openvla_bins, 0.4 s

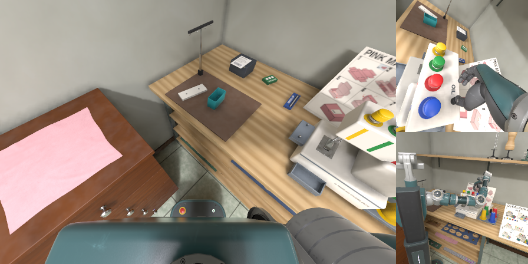R 622 -12 317, 2 52 85, -34 -80 49, 33, tips 12 23 123, 24 71 125, 6 71 126, -10 41 66, -22 39 59. Base. Head 0 59. Camera 540, 0 -52 -85

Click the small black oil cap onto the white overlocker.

130 118 116 128 128 128 92 129 128 128 128 128 128 128 128 128 128 128 128 128 128 128 128 128 128 128 128
